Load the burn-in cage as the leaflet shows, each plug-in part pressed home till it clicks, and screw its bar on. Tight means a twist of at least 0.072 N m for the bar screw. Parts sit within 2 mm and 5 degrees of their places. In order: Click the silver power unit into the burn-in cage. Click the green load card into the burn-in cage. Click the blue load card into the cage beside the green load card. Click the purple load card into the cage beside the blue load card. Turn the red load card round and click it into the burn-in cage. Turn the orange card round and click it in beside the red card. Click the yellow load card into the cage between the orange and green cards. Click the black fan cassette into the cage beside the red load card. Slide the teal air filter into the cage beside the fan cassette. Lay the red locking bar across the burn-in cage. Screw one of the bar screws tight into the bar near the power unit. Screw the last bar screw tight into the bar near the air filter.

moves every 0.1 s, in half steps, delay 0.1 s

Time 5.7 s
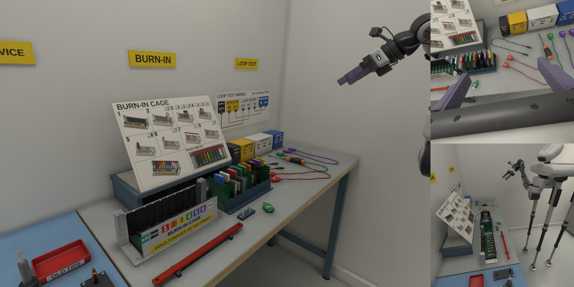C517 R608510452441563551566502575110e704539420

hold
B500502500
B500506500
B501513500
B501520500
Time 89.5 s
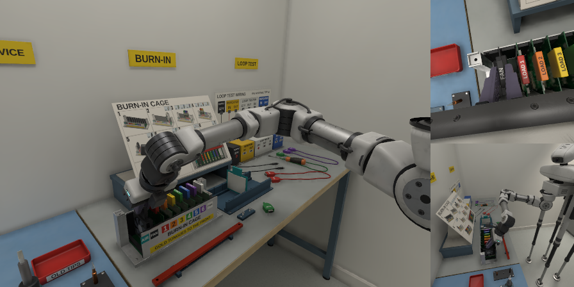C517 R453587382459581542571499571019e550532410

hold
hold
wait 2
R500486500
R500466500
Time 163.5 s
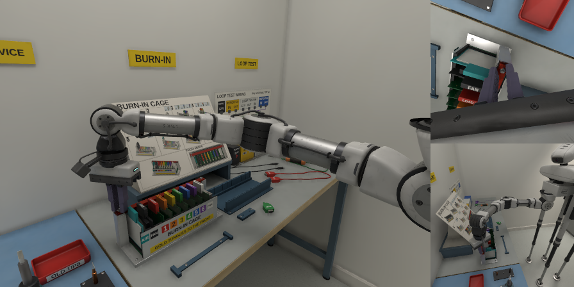C517 R440587380500600500401500488014e529539396

R500500500500376500500
R500500500500374500500
R500500500498374501500
R500500500499374503500
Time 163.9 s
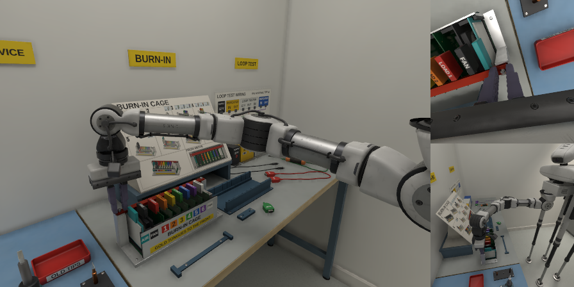C517 R440587380500600500436500423014e528539395

R500502500501384502500
R500506500501424502500
R500508500500468500500
R500506500
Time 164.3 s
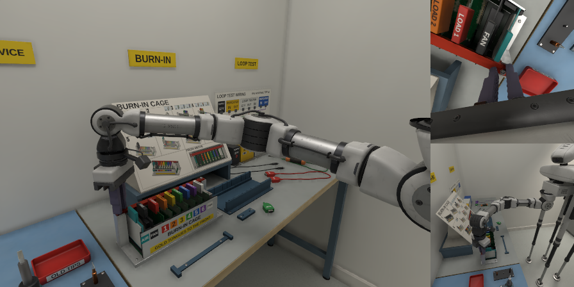C517 R440587380500600500497500400014e529539396

hold
hold
R498502501
R498498501500502500486
R498496501
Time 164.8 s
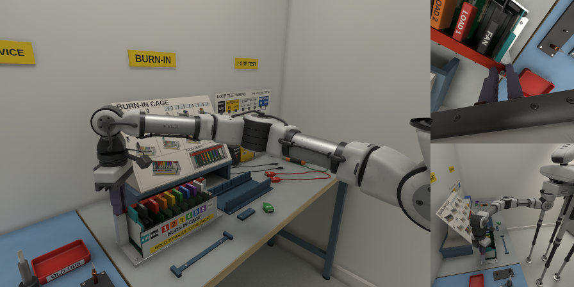C517 R440587380500600500498500400014e528539395

hold
hold
hold
R501500502500500500500
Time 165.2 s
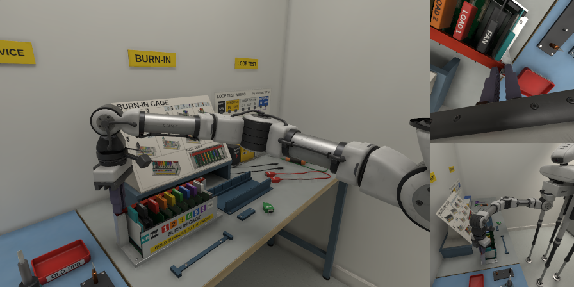C517 R440587380500600500498500400008e528539395

R501500502500508500500
R501500502500548500500e498506501
R501500502499594498500
R501500502499620498500
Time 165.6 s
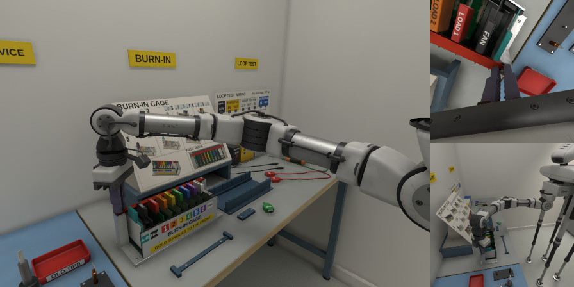C517 R440587380500600500477500403008e528540395

R501500502501624497500
R501500502501626497500
R502500504501626497500
R502500504501626497500
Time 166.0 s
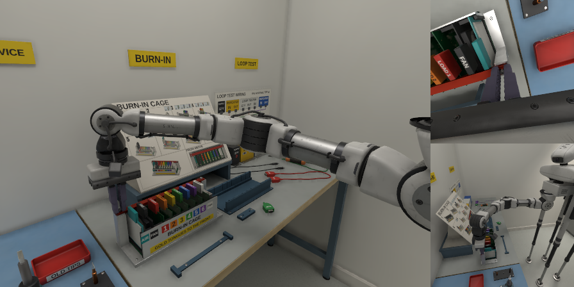C517 R440587380500600499411500455008e528539395

R502500504501626497500e500504500
R502500504501626497500
R502500504501626497500
R502500504501626497500
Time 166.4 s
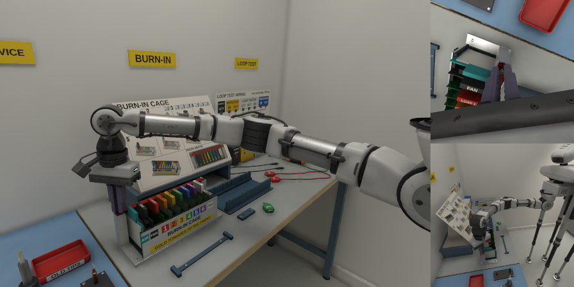C517 R440587380500600499408500540008e528540395

R502500504501626497500
R502500504501626497500
R504500503500626496500
R504500503500626496500e496504497
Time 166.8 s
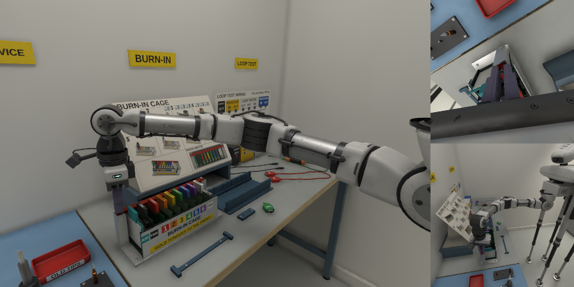C517 R440587380499600500472500596008e528539395

R504500503501626497500
R504500503501626497500
R504500503501624497500
R504500503501624497500
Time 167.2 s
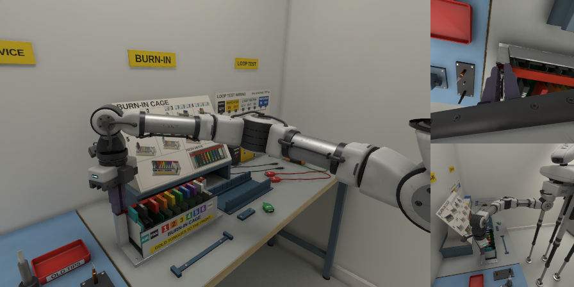C517 R440587380499600500556501583008e528539395

R503500501501626497500
R503500501500626496500
R503500501498626496500
R503500501501626497500e500504500
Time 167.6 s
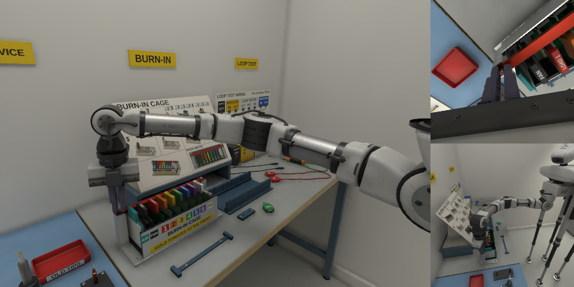C517 R440587380500600500599500511008e529539395

R503500501501626497500
R501500502501626497500
R501500502499618498500
R501500502499576498500
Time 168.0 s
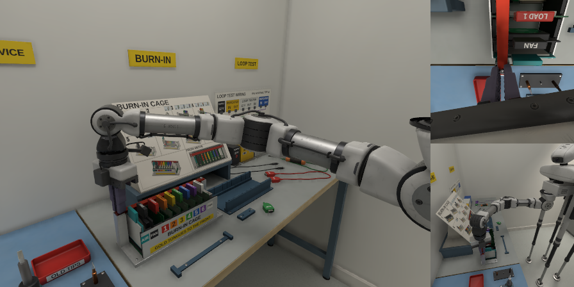C517 R440587380500600500565500424008e529539396

R501500502499532498500
hold
hold
R501500502500498500510
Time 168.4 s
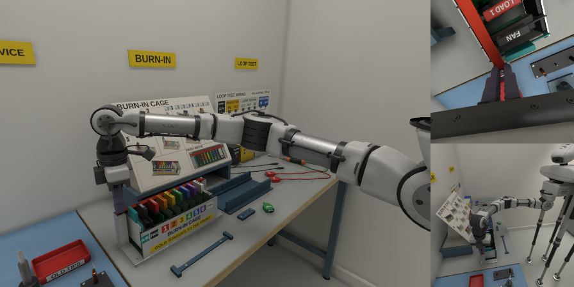C517 R440587380500600500553500415008e528539395

R501500502500498500506
hold
hold
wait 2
R500500500500492500500
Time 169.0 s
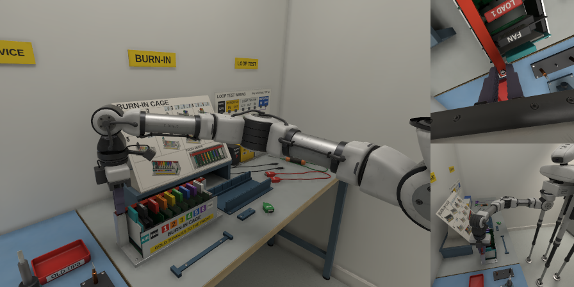C517 R440587380500600500553500415014e529539396

R500500500500452500500
R500500500500406500500
R499500498501380502500
R499500498501374502500
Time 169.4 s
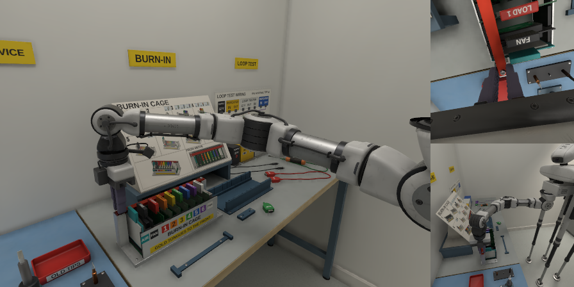C517 R440587380500600500589500454014e528539395

R500500500501374502500
R500500500499374503500
R500500500499376503500
R500500500500376500500
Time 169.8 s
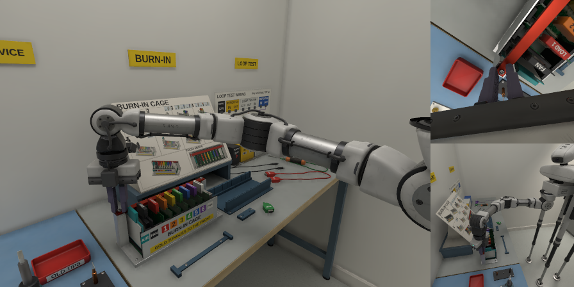C517 R440587380500600500596500529014e529539396

R500500500501374502500
R500500500501374502500
R501500502499374503500
R500500500500374500500e499506498
